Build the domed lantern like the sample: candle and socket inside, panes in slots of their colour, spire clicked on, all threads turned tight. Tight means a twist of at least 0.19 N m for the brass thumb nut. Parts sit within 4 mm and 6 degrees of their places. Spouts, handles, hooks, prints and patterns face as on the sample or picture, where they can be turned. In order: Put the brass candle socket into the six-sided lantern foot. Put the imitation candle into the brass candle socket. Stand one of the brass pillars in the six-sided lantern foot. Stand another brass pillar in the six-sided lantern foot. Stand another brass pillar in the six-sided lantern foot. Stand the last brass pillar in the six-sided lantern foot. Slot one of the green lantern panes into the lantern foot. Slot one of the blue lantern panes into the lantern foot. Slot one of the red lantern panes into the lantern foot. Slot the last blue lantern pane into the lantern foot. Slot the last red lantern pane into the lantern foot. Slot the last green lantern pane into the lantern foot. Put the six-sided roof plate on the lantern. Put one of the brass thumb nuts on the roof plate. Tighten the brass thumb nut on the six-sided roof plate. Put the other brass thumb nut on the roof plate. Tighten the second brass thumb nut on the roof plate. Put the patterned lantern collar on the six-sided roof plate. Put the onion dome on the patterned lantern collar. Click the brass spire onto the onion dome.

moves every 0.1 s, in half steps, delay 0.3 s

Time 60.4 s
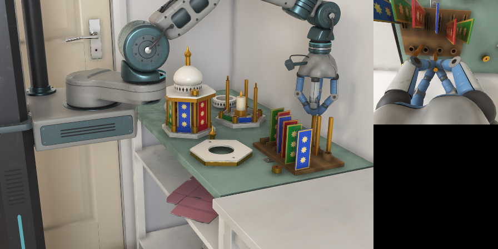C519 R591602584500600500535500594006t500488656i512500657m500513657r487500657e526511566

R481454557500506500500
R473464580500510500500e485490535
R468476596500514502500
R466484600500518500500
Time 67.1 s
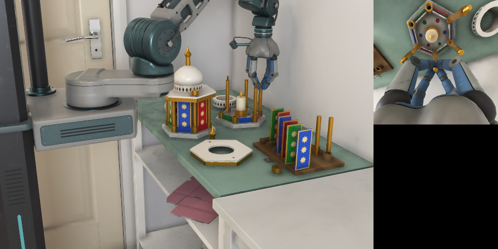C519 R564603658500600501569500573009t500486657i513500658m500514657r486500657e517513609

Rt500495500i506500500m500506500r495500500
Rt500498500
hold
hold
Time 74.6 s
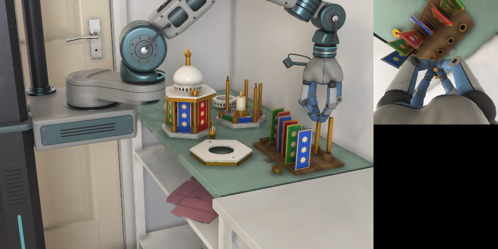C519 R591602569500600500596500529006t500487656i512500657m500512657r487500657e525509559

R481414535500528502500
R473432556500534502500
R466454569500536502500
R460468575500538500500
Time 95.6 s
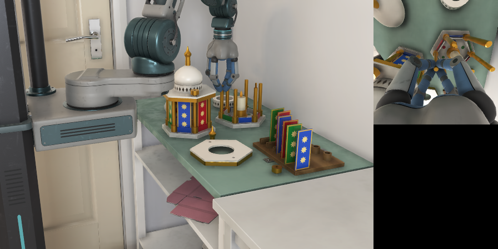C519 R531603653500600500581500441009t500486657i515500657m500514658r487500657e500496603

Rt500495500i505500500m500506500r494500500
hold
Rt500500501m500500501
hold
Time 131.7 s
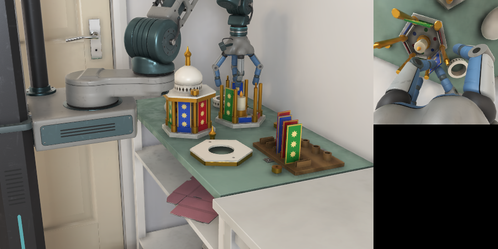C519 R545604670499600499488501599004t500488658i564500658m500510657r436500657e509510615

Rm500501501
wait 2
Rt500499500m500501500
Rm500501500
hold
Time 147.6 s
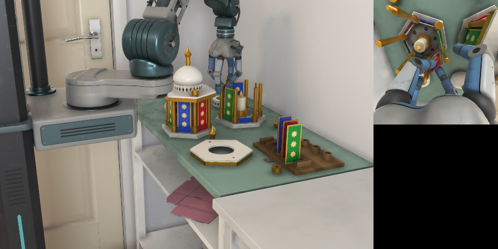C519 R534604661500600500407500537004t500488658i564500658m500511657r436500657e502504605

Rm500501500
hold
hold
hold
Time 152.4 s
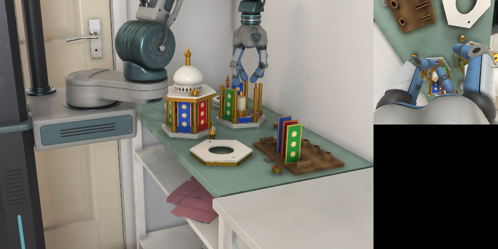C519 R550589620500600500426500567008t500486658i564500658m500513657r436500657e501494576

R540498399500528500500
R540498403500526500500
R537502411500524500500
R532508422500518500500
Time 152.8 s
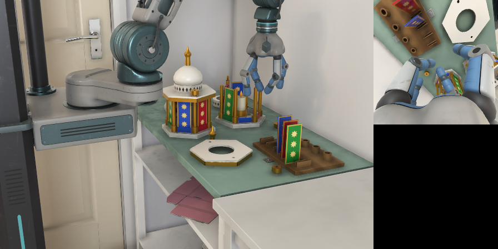C519 R559591598500600500443500582008t500486658i564500658m500513657r436500657e503494566

R525514440
R515518465498502498500
R507520483
R502516494
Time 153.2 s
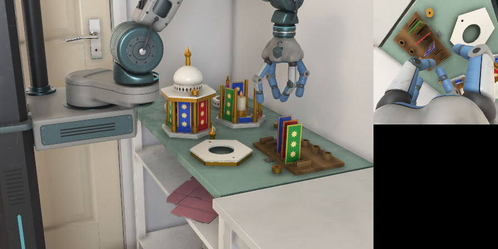C519 R567591579499600501457499590008t500486658i564500658m500513657r436500657e505495558

R502512498
R500508500
hold
R498502500
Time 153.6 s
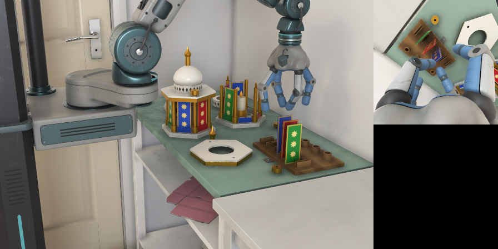C519 R569595574500600500458500591008t500486658i564500658m500513657r436500657e507497556

hold
hold
hold
hold
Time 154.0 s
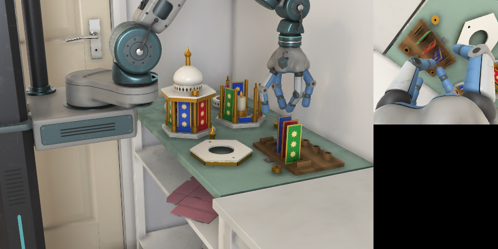C519 R569596574500600500458500591008t500486658i564500658m500513657r436500657e508497556

R500508502500504500500
R500518502500506500500
R500526502500506500500
R500526502500504500500
R500522502500502500500
R500518502
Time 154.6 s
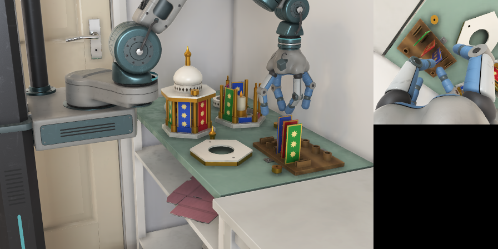C519 R569598574500600500460500592008t500486658i564500658m500513657r436500657e508498556

R500512500
R500508500
hold
hold
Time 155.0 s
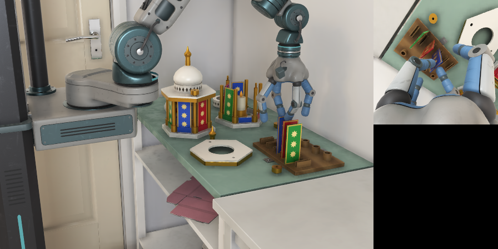C519 R569603574500600500462500593008t500486658i564500658m500513657r436500657e510499557

hold
Rt500504499m500496499
hold
Rm500496499
Rm500496499
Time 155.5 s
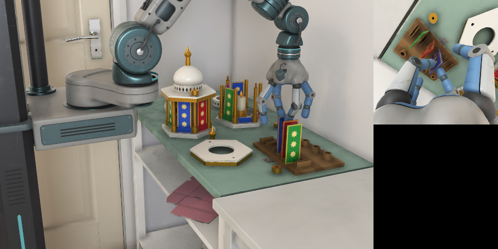C519 R569604574500600500462500593008t500486658i564500658m500513657r436500657e511500557

Rt500501500m500496499
Rt500502500
Rt500503500m500496499
Rt500504500m500495499
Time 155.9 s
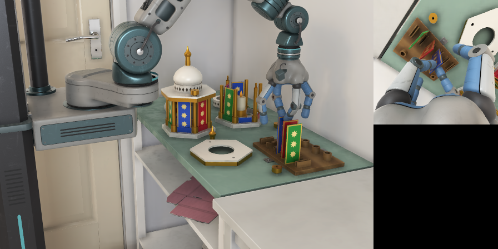C519 R569604574500600500462500593001t500489657i564500658m500510657r436500657e511500557

Rt500505499m500495498
Rm500494497
Rt500504497
hold
R500500500
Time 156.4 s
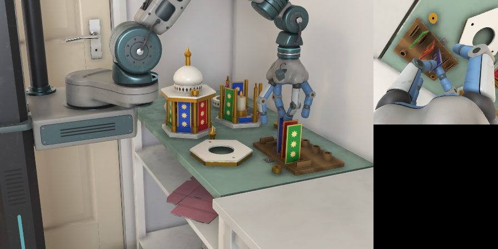C519 R569604574500600500462500593000t500491659i564500658m500509658r436500657e511499557

R500490500
R500478500
R500456500
R500440502500502500500
R500434504500512500500
R499440508500522500500
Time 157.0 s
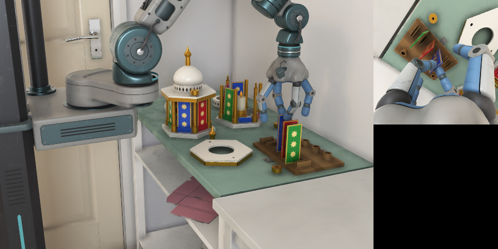C519 R569602574500600500462500593000t500491658i564500658m500509657r436500657e510499557

R499452512500528500500
R499464514500534500500
R499470516500536500500
R499476518500538502500
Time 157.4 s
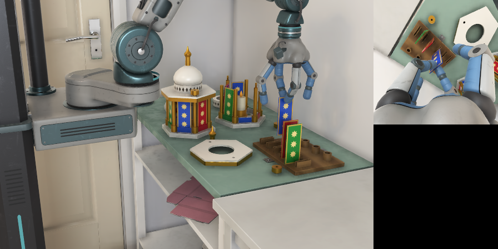C519 R569589575501600500470500595000t500491658i564500658m500509657r436500657e505495557

R498480522500538502500
R496484524500536500500e498502506
R496486526500536500500
R496488526500536500500
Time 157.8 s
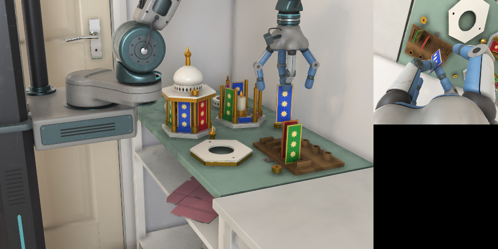C519 R568582578500600500496500600000t500491658i564500658m500509657r436500657e503493558

R498490528500536500500
R496494528500536500500
R494496528500538500500
R496498530500536500500
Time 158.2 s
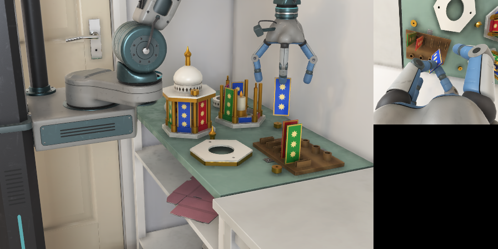C519 R568579584500600500523500597000t500491658i564500658m500509657r436500657e503493560

R498498530500536500500
R496498530500536500500
R496498528500538500500
R496500528502536500500
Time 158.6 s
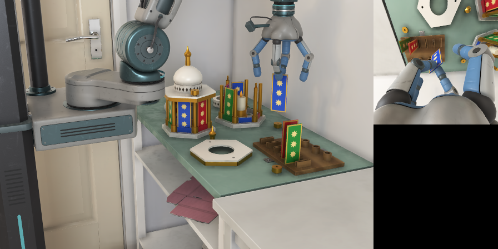C519 R567578590500600500548500587000t500491658i564500658m500509657r436500657e503492563

R496500528502536500500
R494498530500536500500
R494498530500538500500
R494498530500538500500
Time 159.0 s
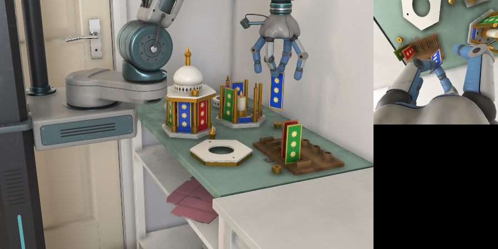C519 R566578596500600500570500571000t500491658i564500658m500509657r436500657e503492567

R494498528500536500500
R492498527500536500500
R492496527500536500500
R490496527500536500500
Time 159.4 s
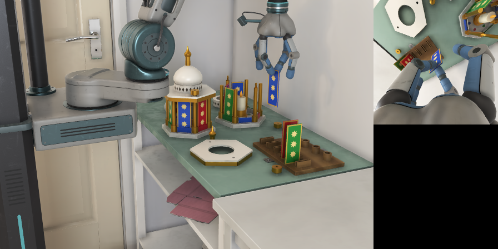C519 R565578602500600500587500549000t500491658i564500658m500509657r436500657e503492570

R488494525500538500500
R486492525500538500500
R486490523500536500500
R484490523500536500500
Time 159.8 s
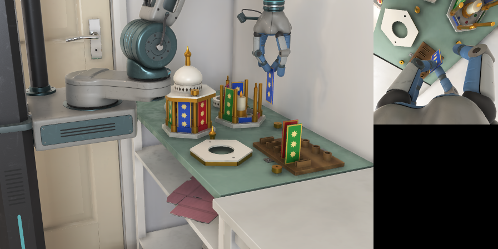C519 R563577608500600500597500524000t500491658i564500658m500509657r436500657e503491573

R486488523500536500500
R486486521500536500500
R488486521500536500500
R488486523500538500500e498500504
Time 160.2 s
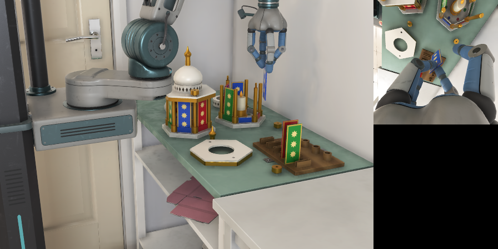C519 R560575613500600500600500496000t500491658i564500658m500509657r436500657e501491576

R490484525500538500500e500502506
R490484523500536500500
R490486523500536500500
R492486523502536500500
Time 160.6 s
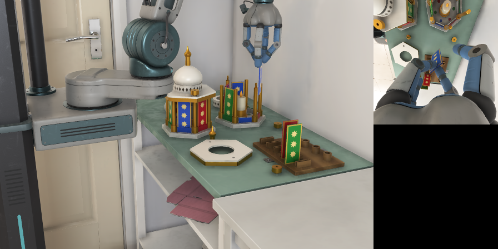C519 R557572618500600500595500469000t500491658i564500658m500509657r436500657e500490578

R492484523502538500500
R492484523500538500500
R492486525500536500500
R492486523500536500500
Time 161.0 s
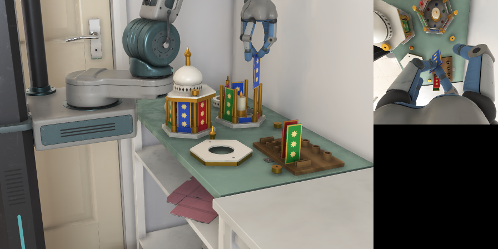C519 R555569623500600500583500445000t500491658i564500658m500509657r436500657e499490580

R492486523500536502500
R492486525500536500500
R492488527500536500500
R490490525500538500500
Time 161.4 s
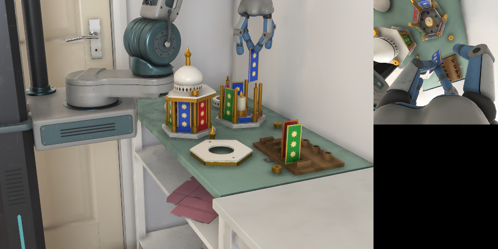C519 R553566628500600500565500424000t500491658i564500658m500509657r436500657e498489583

R490496527500538500500
R492502529500536500500
R492520529500534500500
R492542525500528500500
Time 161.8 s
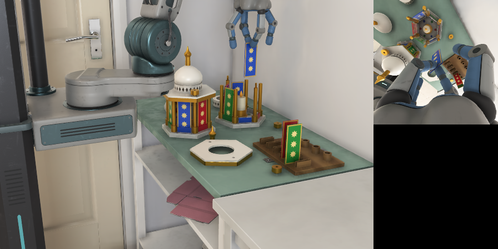C519 R552563634500600500542500409000t500491658i564500658m500509657r436500657e498489586

R495568516500518500500
R498586506
R498592500
R500582500500500500500
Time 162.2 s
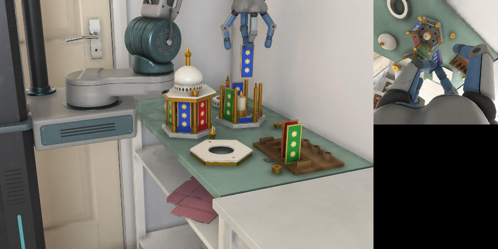C519 R550567640500600500518500402000t500491658i564500658m500509657r436500657e498490591

R500562500
R500544500
R500526498
R498516498
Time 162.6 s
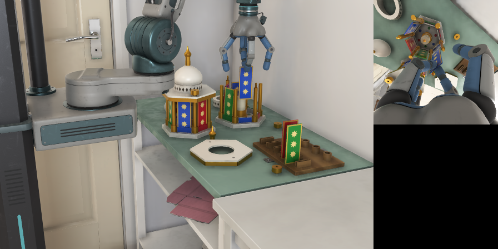C519 R549586641499600500515500401000t500491658i564500658m500509657r436500657e502492595

R500510500
R500508500
hold
R500502500
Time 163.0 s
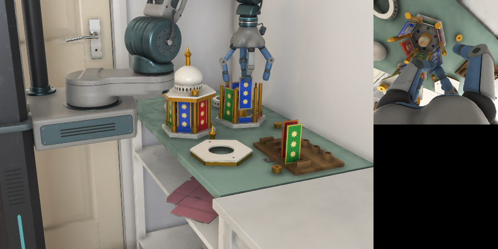C519 R549593640499600500515500401000t500491658i564500658m500509657r436500657e504494596

hold
hold
hold
R500502500
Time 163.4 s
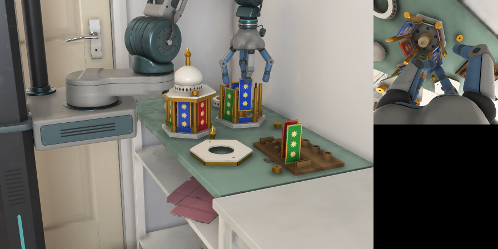C519 R549594640500600500515500401000t500491658i564500658m500509657r436500657e504494597

R500506500
R502510500
R502510500
R502510500
R500510500
R500512500
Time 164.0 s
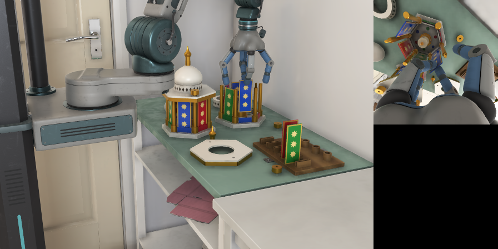C519 R550595641500600500515500401000t500491658i564500658m500509657r436500657e504494597

R500512500
R500512500e506508498
R500512500
R500510500
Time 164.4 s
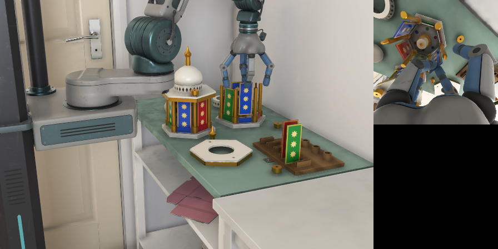C519 R550598641500600500515500401000t500491658i564500658m500509657r436500657e505495598

R500510502
R498510504
R498510504
R498510504
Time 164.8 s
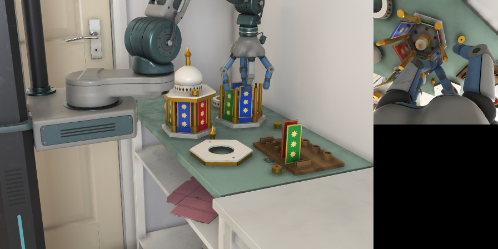C519 R550600641500600500515500401000t500491658i564500658m500509657r436500657e506496598

R498510504
R500510504
R500510502
R500508500
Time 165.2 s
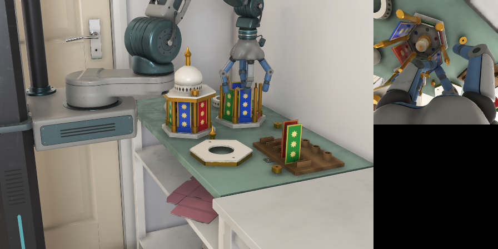C519 R549602641499600500515500401000t500491658i564500658m500509657r436500657e507497599

hold
R500500500
hold
hold
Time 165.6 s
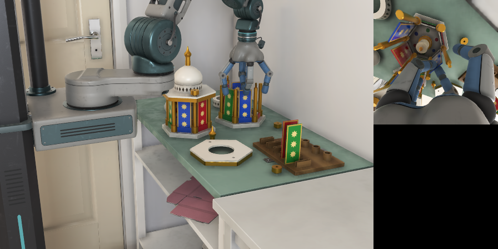C519 R549604642500600500515500401000t500491658i564500658m500508657r436500657e507497600

hold
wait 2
R503500492t500500499m500500499
R503500488
Rm500499500
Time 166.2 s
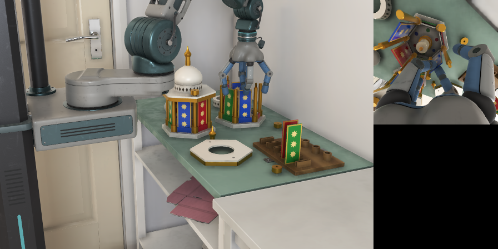C519 R549604642500600500515500401000t500491658i564500658m500508657r436500657e507497600

Rt500501500
hold
Rt500501500
Rt500499500m500501500
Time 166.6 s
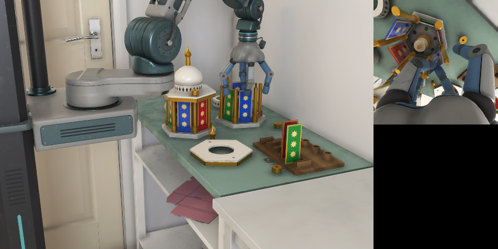C519 R550604640500600500515500401001t500490657i564500658m500509657r436500657e507497599

hold
Rt500499500
Rt500499500m500501500
Rt500499500m500501500
hold
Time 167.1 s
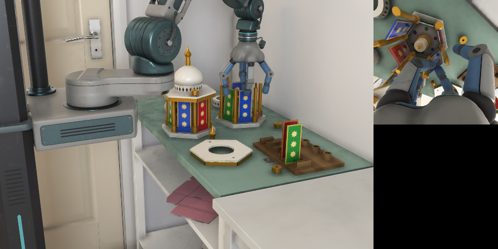C519 R550604641500600500515500401002t500489658i564500658m500510658r436500657e507497599

Rm500501500
hold
Rt500501500
hold
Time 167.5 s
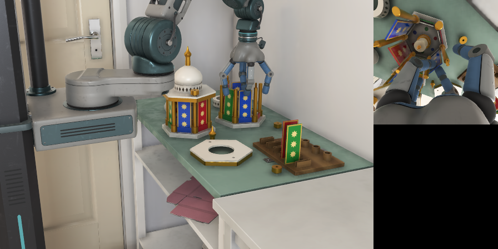C519 R550604641500600500515500401004t500488658i564500658m500511658r436500657e507497599

hold
hold
hold
Rt500499500m500501500
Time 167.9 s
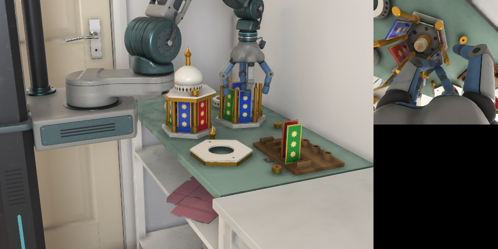C519 R550604641500600500515500401004t500488658i564500658m500511658r436500657e507497599

hold
hold
Rt500499500m500501500
Rt500499500m500501500
Rt500499500m500501500
Rm500501500
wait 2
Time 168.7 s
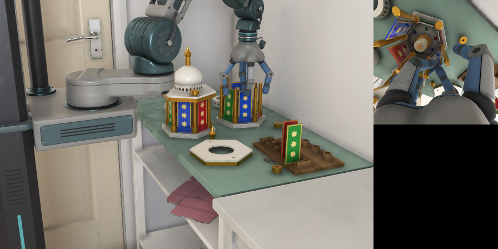C519 R550604641500600500515500401007t500487658i564500658m500513658r436500657e507497599

hold
R500498500
R500496500
R500496500
R500496500
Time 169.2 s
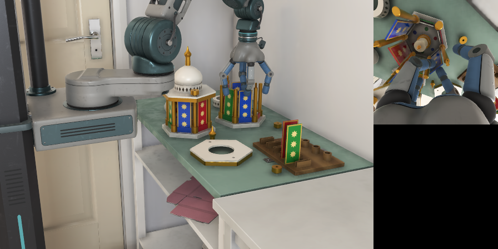C519 R550604641500600500515500401008t500487658i564500658m500513658r436500657e507497599

R500494500
R500488500
R500478500
R500464500
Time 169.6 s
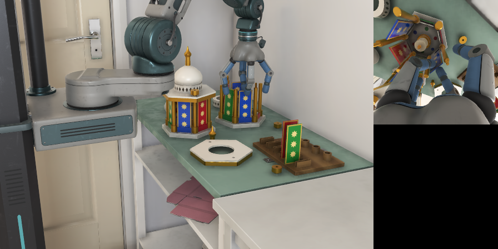C519 R549603641500600500515500401008t500487658i564500658m500513658r436500657e507497599

R500452498
R502444494
R508450479
R512462457
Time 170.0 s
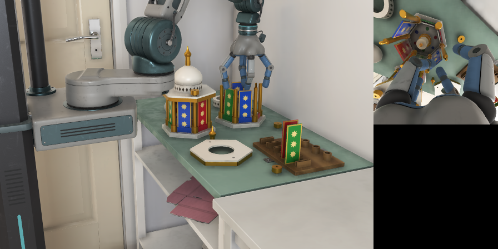C519 R549597641500600500515500401008t500487658i564500658m500513658r436500657e505495598

R518478431498496500500
R523490412498494500500
R528500402498494500500
R528506400496494500500
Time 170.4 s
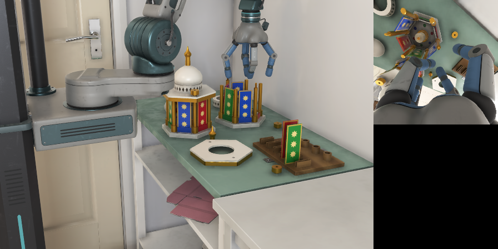C519 R551587634500600500515500401008t500486658i564500658m500513658r436500657e502492592

R528512400496494500500
R528514400496494500500
R528514398498494500500
R528512400498494498500e508504450
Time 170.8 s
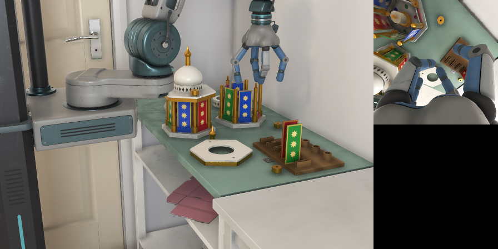C519 R557588613500600498520498402008t500486658i564500658m500513658r436500657e502491582

R528508400496494498500
R528504398496494500500
R528502402496494500500
R526504408498494500500
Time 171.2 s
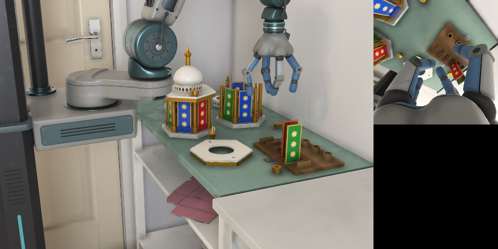C519 R563591592501600496525496403008t500486658i564500658m500513658r436500657e503491572

R520508425498496498500
R517514443
R511518465
R506516480
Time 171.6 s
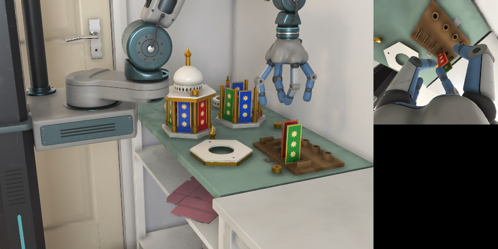C519 R569591571501600495529495404008t500487658i564500658m500513658r436500657e505492563

R503514492
R500510498
R500508500
hold
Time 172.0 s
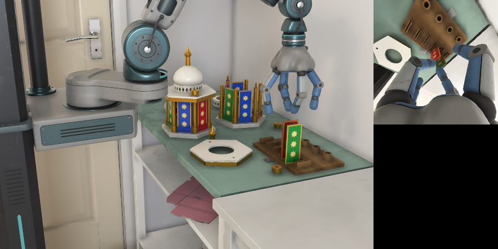C519 R571595564502600494529494404008t500487658i564500658m500513658r436500657e508493560

R500502500
hold
hold
hold
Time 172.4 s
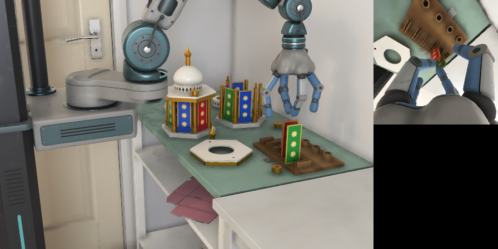C519 R571596564502600494529494404008t500487658i564500658m500513658r436500657e508494560

hold
R500508500
R500516500500502500500
R498522500500504500500
R498524500500504500500
R500520502
R500516504
